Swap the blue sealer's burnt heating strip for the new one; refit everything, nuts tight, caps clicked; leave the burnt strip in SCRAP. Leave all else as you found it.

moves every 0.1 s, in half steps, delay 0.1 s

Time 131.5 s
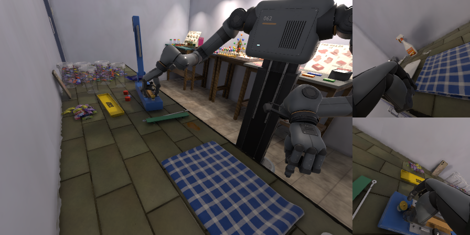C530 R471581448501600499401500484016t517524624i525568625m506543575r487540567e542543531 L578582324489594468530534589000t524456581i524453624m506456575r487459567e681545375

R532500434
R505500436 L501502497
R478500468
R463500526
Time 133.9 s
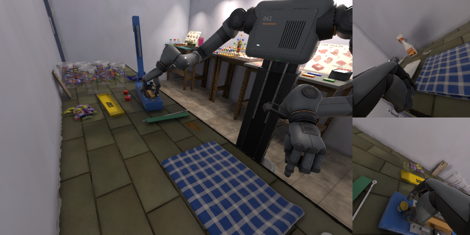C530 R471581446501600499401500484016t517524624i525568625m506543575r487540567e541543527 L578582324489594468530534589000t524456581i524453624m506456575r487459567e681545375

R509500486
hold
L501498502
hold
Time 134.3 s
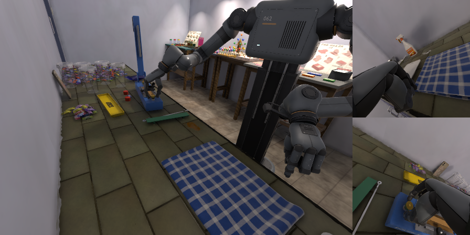C530 R472581443500600500401500484015t517525624i525568625m506543575r487540567e541544526 L578583324489594468530534589000t524456581i524453624m506456575r487459567e681545375

hold
hold
R501498502t500505500i499494500
R500498504
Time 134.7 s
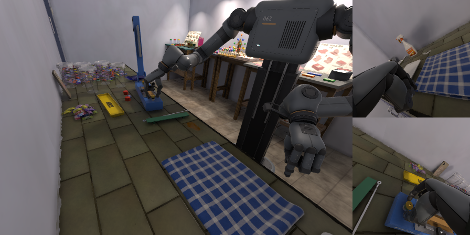C530 R472581443500600500401500484015t517525624i525568625m506543575r487540567e541544527 L578582324489594468530534589000t524456581i524453624m506456575r487459567e681545375

R499498503501502502500t500505500i499494500
Rt500505500
Rt500504499i499495499
Rt501511497i499488496m500500498r500500498
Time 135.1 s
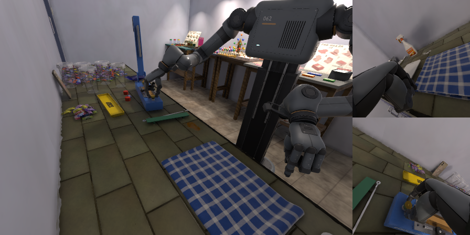C530 R472581444500600500401500484008t517529624i525563626m506543575r487540567e541544527 L578582324489594468530534589000t524456581i524453624m506456575r487459567e681545375

Rt502519494i498481492m500500497r500500497
Rt502520493i498479491m500500497
Rt503521493i498479491m500500497r500500497
Rm500500497r500500497
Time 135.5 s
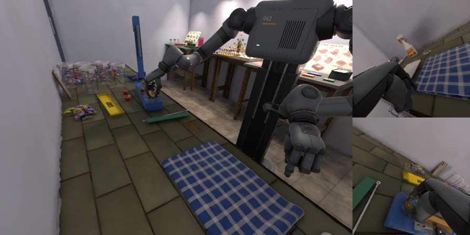C530 R472581443500600500401500484005t515531623i525561625m506543572r487540564e541544527 L578582324489594468530534589000t524456581i524453624m506456575r487459567e681545375

R501494502t505521493m500500497r500500497
R501488504m500500497r500500497
hold
R501490502m500500497r500501497 L501498502
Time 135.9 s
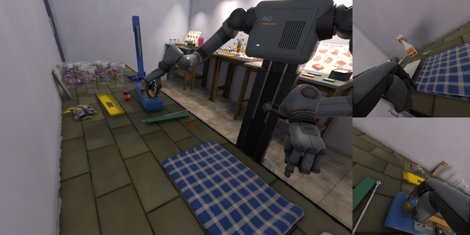C530 R472581444500600500401500484005t515531623i525561625m506544568r487540561e541544527 L578583324489594468530534589000t524456581i524453624m506456575r487459567e682545375

hold
hold
Rt505521493m500501498r500501499
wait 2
R499494503
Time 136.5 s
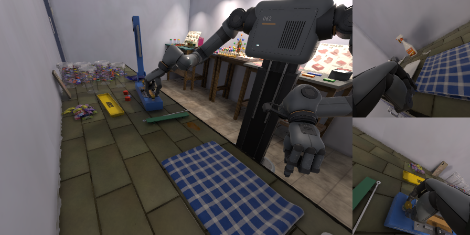C530 R472581444500600500401500484006t515531623i525561625m506545564r487542557e541544527 L578582324489594468530534589000t524456581i524453624m506456575r487459567e681545375

R499498503t504516495i499484494r500501499
R501500502500500500500t501506499i499495499r500501500
Rt500499500i500501500r500499500
Ri500501500r500499501
R500500500t500498500i500501500 L502500499
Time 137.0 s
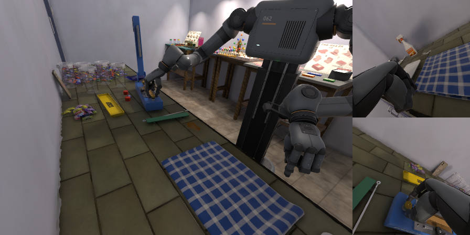C530 R472581444500600500401500484009t515529624i525563625m506545564r487542557e541544527 L578582324489594468530534589000t524456581i524453624m506456575r487459567e681545375

Rt500498500i500502500
Rt500495500i500505500m500500502r500500501
Rt501496500m500499506r500499505
R500500500m500500506r500498506
R500502500t501500500m500500506r500499506
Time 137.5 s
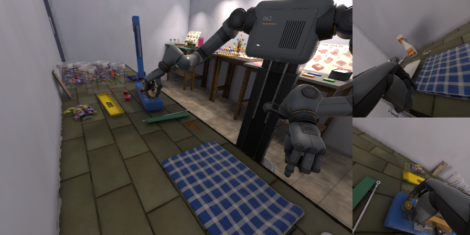C530 R472581444500600500401500484015t516524624i525568625m506544568r487541560e541544527 L578582324489594468531534589000t524456581i524453624m506456575r487459567e681545375

Rm500500505r500500504
Rt501500500m500500504r500500503
Rm500500503
hold
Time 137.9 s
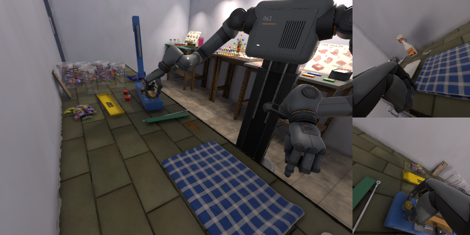C530 R472581444500600500401500484015t517524624i525568625m506544574r487540566e541544526 L578582324489594468530534589000t524456581i524453624m506456575r487459567e681545375

hold
hold
R502500521500498500500
R506500532
R519500494
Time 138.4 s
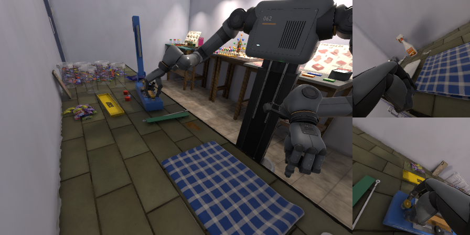C530 R473581447500600500401500483016t517524624i525568625m506544575r487540566e542544530 L578582323489594468530534589000t524456581i524453624m506456575r487459567e682545375

R523498445 L499500503
R503500438 L499502498
R478500468i500496499
R463500526e491484514
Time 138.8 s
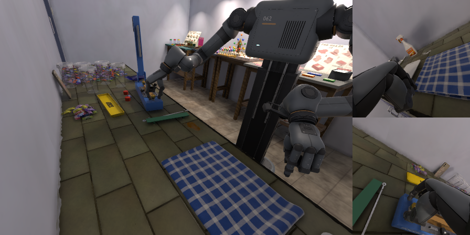C530 R473581438500600500401500484016t517524624i525569625m506544575r487540566e540545522 L578583323489594468530534589000t524456581i524453624m506456575r487459567e681545375

R467498567
R495498564 L498496505
R523500530t499505499
R539502474t500502500
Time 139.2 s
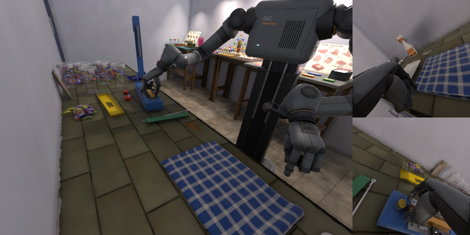C530 R471581449500600500401500484016t517523624i525568625m506544575r487540566e541542529 L578582324489594468530534589000t524456581i524453624m506456575r487459567e681545375

R533500433
R505498436 L503502497
R476500473 L502500499
R464500527
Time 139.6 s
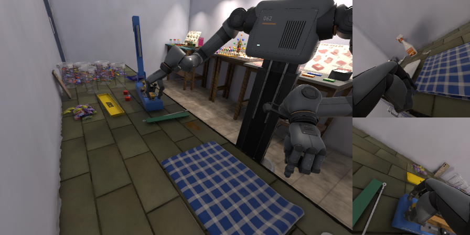C530 R473581438500600500401500484015t517525624i525568625m506544575r487540566e539545522 L578583323489594468530534589000t524456581i524453624m506456575r487459567e681545375

R467500567e504482548
R495498562 L499498503
R523500530
R537500474
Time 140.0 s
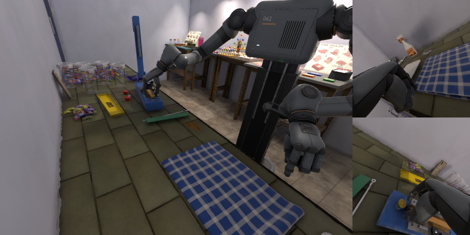C530 R471581449500600500401500484015t517524624i525568625m506544575r487540566e541542529 L578582324489594468531534589000t524456581i524453624m506456575r487459567e681546375

R535500432 L503502497
R505498436
R476500473
R462500528
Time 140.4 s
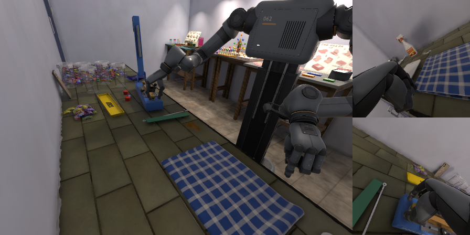C530 R474581438500600500401500484015t517525624i525568625m506544575r487540566e540545524 L578583323489594468530534589000t524456581i524453624m506456575r487459567e681545375

R467500567
R497500564e516486552 L499498503
R523500530
R537500474
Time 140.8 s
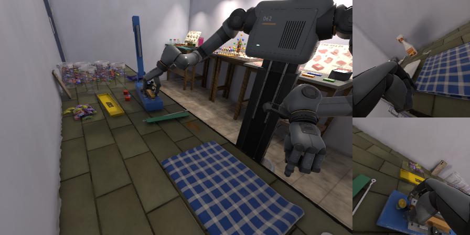C530 R471581449500600500401500484015t517524624i525568625m506544575r487540566e541543529 L578582324489594468530534589000t524456581i524453624m506456575r487459567e681545375

R533500433
R505498436
R476500471 L502500499
R462500528
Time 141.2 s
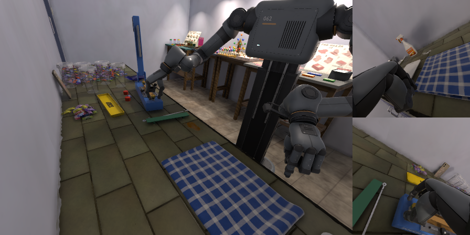C530 R473581438500600500401500484015t517525624i525568625m506544575r487540566e539545522 L578583323489594468530534589000t524456581i524453624m506456575r487459567e681545375

R467500567
R495500562e514486552 L499498503
R520500529
R537500474
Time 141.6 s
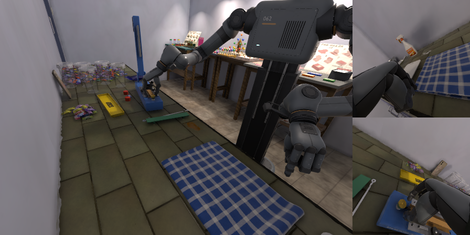C530 R471581449500600500401500483015t517524624i525568625m506544575r487540566e541542531 L578582324489594468531534589000t524456581i524453624m506456575r487459567e681546375

R533500433
R506498439
R481500473
R466500529
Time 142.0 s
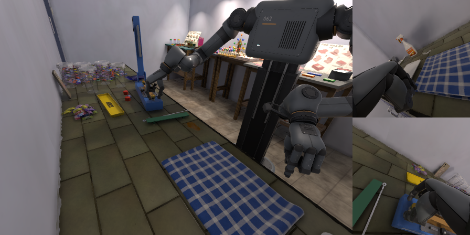C530 R474581438500600500401500484015t517525624i525568625m506544575r487540566e540545524 L578583323489594468530534589000t524456581i524453624m506456575r487459567e681546375

R468500565
R494500539
R517500495
R520500479
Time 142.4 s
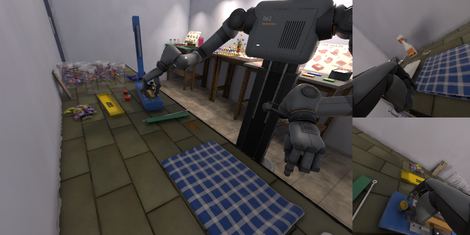C530 R471581445500600500401500484015t517524624i525568625m506544575r487540566e541544527 L578582324489594468531534589000t524456581i524453624m506456575r487459567e681546375

R507498486 L501502497
hold
hold
hold
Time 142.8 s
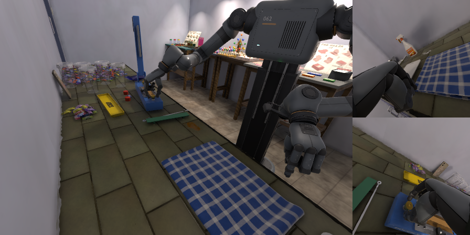C530 R472581443500600500401500484015t517525624i525568625m506544575r487540566e540544526 L578582324489594468530534589000t524456581i524453624m506456575r487459567e681546375

hold
hold
Rt500506500i500495500
R501498502
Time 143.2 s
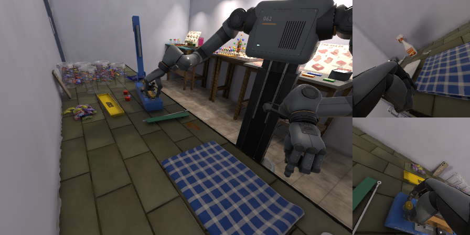C530 R472581443500600500401500484015t517525624i525568625m506544575r487540566e540544526 L578582324489594468530534589000t524456581i524453624m506456575r487459567e681546375

Ri500495500
Rt500500499i500495500
Rt500507498i499493498m500500499
Rt501516495i499486495m500500497r500500497
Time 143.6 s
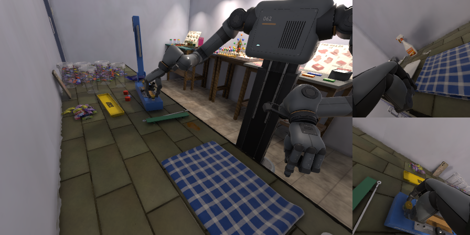C530 R472581443500600500401500484008t517529623i525563625m506544575r487540566e540544527 L578582324489594468530534589000t524456581i524453624m506456575r487459567e681546375

Rt502522493i498481492
Rm500500497r500500497
Rt505521493m500500497r500500497
Ri499481492m500500497r500500497
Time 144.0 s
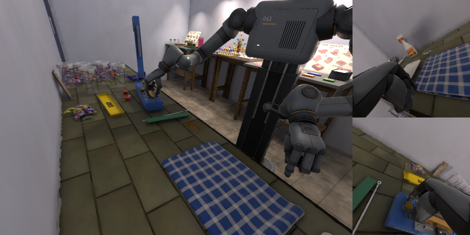C530 R473581443500600500401500483005t514531623i525561625m506544571r487540563e540544527 L578582324489594468530534589000t524456581i524453624m506456575r487459567e681546375

R500494504500502500500t506520494m500500497r500500497
R500490504
R499492503m500500497r500501497
hold
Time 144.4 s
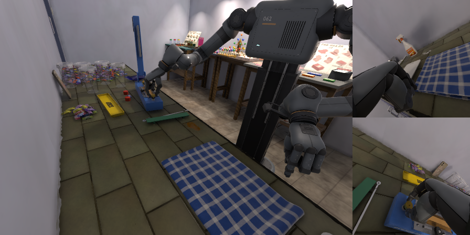C530 R473580443500600500401500484005t515531623i525562625m506544567r487540559e540544527 L578582324489594468530534589000t524456581i524453624m506456575r487459567e681546375

hold
Rt506520493m500500497r500501499
L498500501
hold
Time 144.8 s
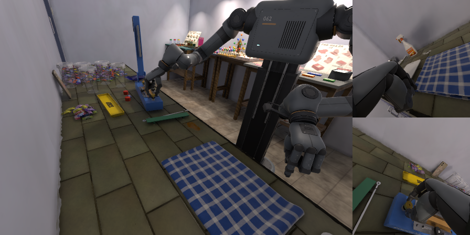C530 R472580444500600500401500484006t516531623i525562625m506544564r487542557e540544527 L578582324489594468530534589000t524456581i524453624m506456575r487459567e681546375

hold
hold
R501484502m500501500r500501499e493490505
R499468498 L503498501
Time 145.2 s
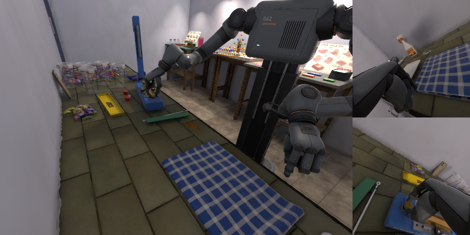C530 R473579444500600500401500484006t516531623i525562625m506544563r487542557e540543527 L578582324489594468530534589000t524456581i524453624m506456575r487459567e681546375

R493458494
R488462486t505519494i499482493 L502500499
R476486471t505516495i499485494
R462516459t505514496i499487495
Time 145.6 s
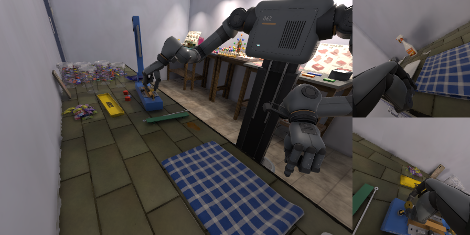C530 R470572442500600500401500485006t516531623i525562625m506545564r486543556e537542525 L578582324489594468531534589000t524456581i524453624m506456575r487459567e681545375

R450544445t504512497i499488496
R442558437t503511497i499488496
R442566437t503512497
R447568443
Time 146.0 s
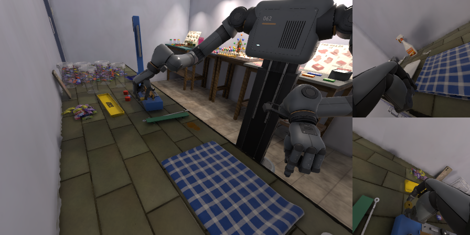C530 R458583428501600501401501485007t517530623i525562625m506545564r486543556e532542508 L578582324489594468530534589000t524456581i524453624m506456575r487459567e681545375

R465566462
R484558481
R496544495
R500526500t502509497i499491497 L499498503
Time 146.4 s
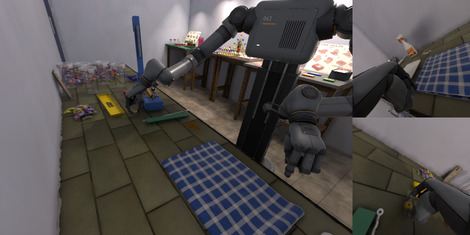C530 R453595423501600500401501484007t517530624i525562625m506545564r486543556e532543499 L578582324489594468530534589000t524456581i524453624m506456575r487459567e681545375

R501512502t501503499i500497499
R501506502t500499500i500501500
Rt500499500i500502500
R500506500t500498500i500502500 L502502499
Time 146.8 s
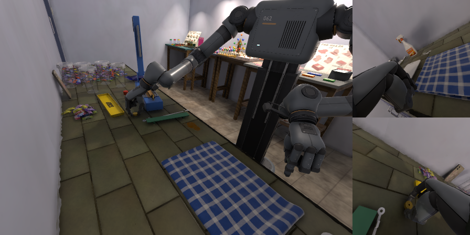C530 R453596423500600500401500484008t517530623i525563625m506545564r486543556e532543499 L578582324489594468530534589000t524456581i524453624m506456575r487459567e681545375

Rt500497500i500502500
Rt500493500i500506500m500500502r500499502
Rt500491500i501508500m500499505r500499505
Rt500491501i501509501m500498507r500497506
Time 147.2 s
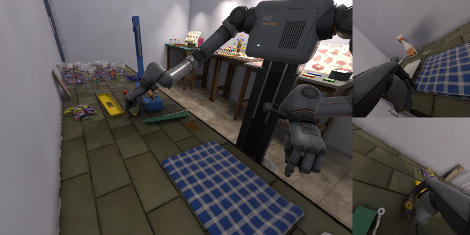C530 R453597423500600500401500484015t517525623i525568624m506545566r487542558e532543499 L578582324489594468530534589000t524456581i524453624m506456575r487459567e681545376

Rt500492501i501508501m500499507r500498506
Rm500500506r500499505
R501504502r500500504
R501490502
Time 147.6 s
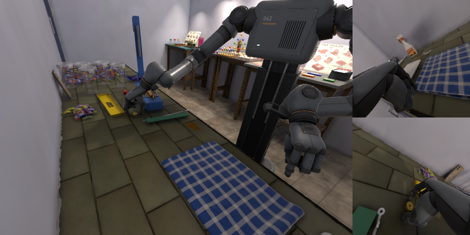C530 R453596423500600500401500484023t517519624i526574625m506544574r487540565e532543499 L579582324489594468530534589000t524456581i524453624m506456575r487459567e681545376

R501470504t500503500i500499500m500500501e490490513
R500442515503498501500t500512498i499490498m500500499r500500499
R500428532505498502500t501516497i499486497m500500497r500500497 L500498500
R500438565512500504500t500503500i500497500m500500501r500500501
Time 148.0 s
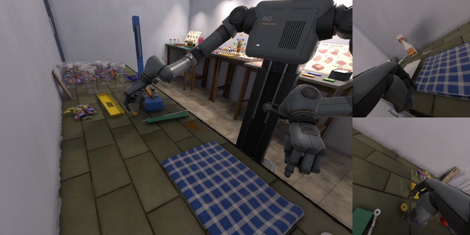C530 R453586426499600502401499484011t517528623i525566623m506544573r487540565e530541504 L578582324489594468530534589000t524456581i524453624m506456575r487459567e681545375

R499458595517502506500t500500501i500500501m500500502r500500501
R497472615522500506500t500506499i499494499m500500499r500501499
R495478623523500508500t500497501i500501501m500500501r500500501 L499500503
R496480624523500508500
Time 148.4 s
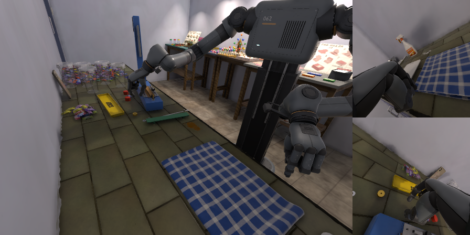C530 R452579449493599516401496484005t517531623i525563624m506544573r487541565e531538520 L578582324489594468530534589000t524456581i524453624m506456575r487459567e681545375

R498482624525500507500e514466585 L502500499
R497482622525500507500
R497482622525500507500
R499482621523500508500
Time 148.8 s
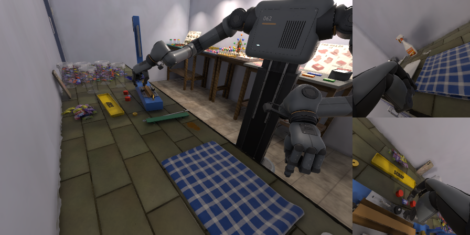C530 R451575473488594531402493483014t517525624i525568625m506544575r487540567e534532534 L578582324489594468530534589000t524456581i524453624m506456575r487459567e681545375

R498484615523502508500
R498494598518502508500
R498506572513500506500
R499522541510500503500e511488517
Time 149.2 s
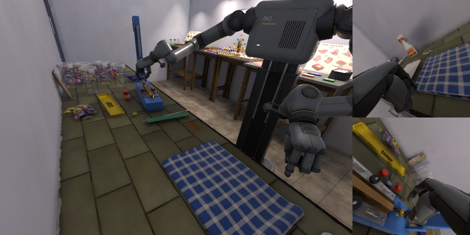C530 R451573497482588544402490481014t517525624i525568625m506544575r487540567e541524550 L578582324489594468530534589000t524456581i524453624m506456575r487459567e681545375

R498530518
R498520505
R500508500
hold
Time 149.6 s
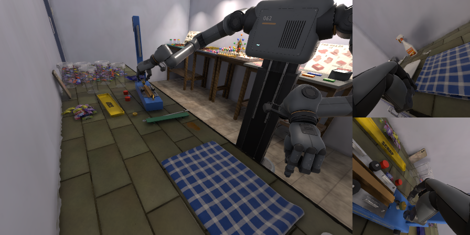C530 R450577500482587546402490481014t517525624i525568625m506544575r487540567e542524550 L578582324489594468530534589000t524456581i524453624m506456575r487459567e681545376

hold
hold
R502510499
R502518499
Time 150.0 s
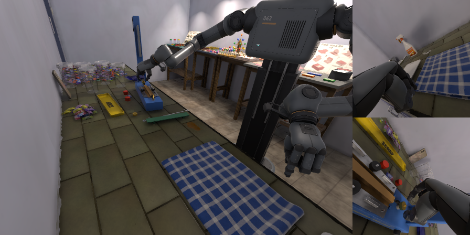C530 R451577500482587546402490481014t517525624i525568625m506544575r487540567e542524550 L578582324489594468530534589000t524456581i524453624m506456575r487459567e681545376

R502522499 L498500501
R502520499
R501512497 L500500500
hold
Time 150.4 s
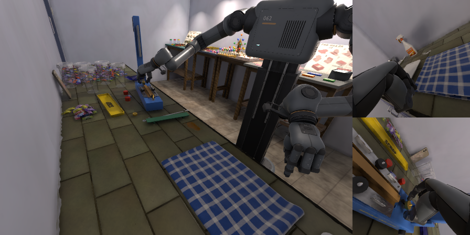C530 R451581500482587546402490481014t517525624i525568625m506544575r487540567e542526549 L578582324489594468530534589000t524456581i524453624m506456575r487459567e681545376

hold
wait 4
R499500503
hold
hold
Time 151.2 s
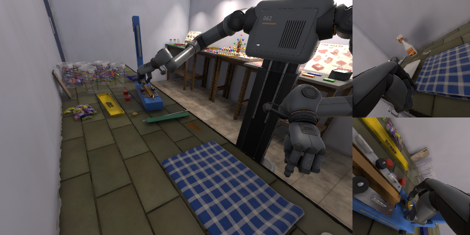C530 R451581500482587546402490481014t517525624i525568625m506544575r487540567e542526549 L578582324489594468530534589000t524456581i524453624m506456575r487459567e681545376

hold
R501498523501500502500
R504498537
R517500495
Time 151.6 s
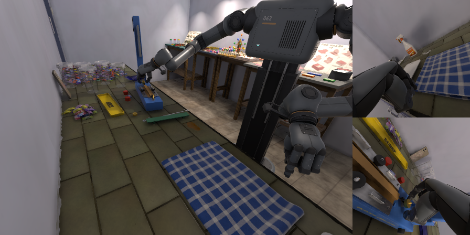C530 R451581504482586547402489481014t517525624i525568625m506544575r487540567e544524551 L578583324489594468530534589000t524456581i524453624m506456575r487459567e681545376

R523500445
R502498439
R478500466e474506474 L501502497
R464500523
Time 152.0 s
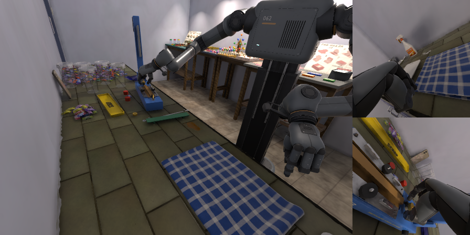C530 R452581495482586547402489482015t517525624i525568625m506544575r487540567e542528548 L578583324489594468530534589000t524456581i524453624m506456575r487459567e681545376

R468500566
R495498564
R520500539t498505499 L497498503e500494494
R523500515
